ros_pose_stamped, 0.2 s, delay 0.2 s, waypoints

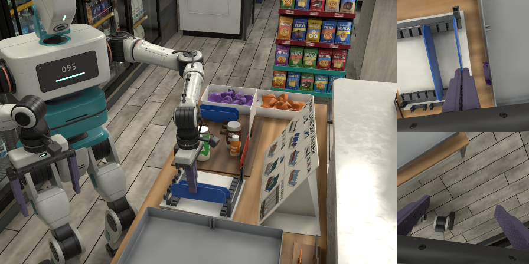R 518 -245 237, 0 0 -100, 0 -100 0, 128. L 580 167 97, 5 4 -100, 56 -83 -1, 2. Base. Camera 1419 -470 968, -67 52 -53, 62 78 -1
right_pose: {position: {x: 0.5183, y: -0.2454, z: 0.2372}, orientation: {x: 1.000, y: 0.000, z: 0.000, w: 0.000}}
right_gripper: {position: 0.1280}
left_pose: {position: {x: 0.5803, y: 0.1675, z: 0.0972}, orientation: {x: -0.955, y: -0.295, z: -0.028, w: 0.014}}
left_gripper: {position: 0.0017}
base: {forward: 0.0000, left: 0.0000, turn_left: 0.000}

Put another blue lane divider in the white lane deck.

right_pose: {position: {x: 0.5180, y: -0.2451, z: 0.2374}, orientation: {x: 1.000, y: 0.000, z: 0.000, w: 0.000}}
left_pose: {position: {x: 0.5818, y: 0.1691, z: 0.0862}, orientation: {x: -0.955, y: -0.295, z: -0.032, w: 0.012}}
left_gripper: {position: 0.0000}
base: {forward: -0.0002, left: 0.0001, turn_left: 0.000}
